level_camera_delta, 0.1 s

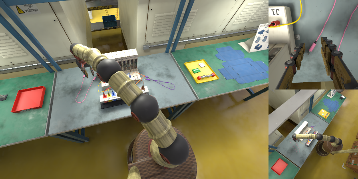R -392 779 624, -2 100 2, -97 -2 -24, 39. Base. Camera 923, 0 86 52, 100 -1 0

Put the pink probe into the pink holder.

R490541530509533506500 B500500500
